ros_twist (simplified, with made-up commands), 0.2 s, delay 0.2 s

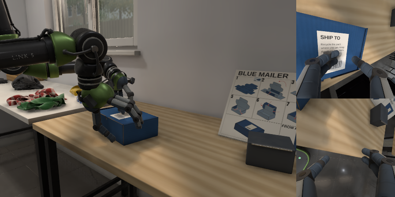R 341 -255 129, 51 -31 -80, 47 -68 57, 80, tips 0 -49 146, 12 48 146, -12 48 147. L 498 -7 113, 9 -46 -88, 4 -88 47, 32, tips 0 24 145, 12 -24 148, -12 -26 148. Base. Camera 77 -726 330, 58 79 -21, 81 -59 1

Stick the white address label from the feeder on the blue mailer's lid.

right_twist: {linear: {x: -0.002, y: 0.001, z: 0.001}, angular: {x: 0.00, y: 0.00, z: 0.00}}
right_gripper: {position: 0.080}
right_thumb: {thumb_x: 0.000, thumb_y: 0.000, thumb_z: 0.000}
right_index: {index_x: 0.000, index_y: 0.000, index_z: 0.000}
right_middle: {middle_x: 0.000, middle_y: 0.000, middle_z: 0.000}
left_twist: {linear: {x: -0.030, y: -0.002, z: -0.050}, angular: {x: 0.00, y: 0.00, z: 0.00}}
left_gripper: {position: 0.030}
left_thumb: {thumb_x: 0.000, thumb_y: 0.000, thumb_z: 0.000}
left_index: {index_x: 0.000, index_y: 0.000, index_z: 0.000}
left_middle: {middle_x: 0.000, middle_y: 0.000, middle_z: 0.000}
cmd_vel: {linear: {x: 0.000, y: 0.000}, angular: {z: 0.00}}
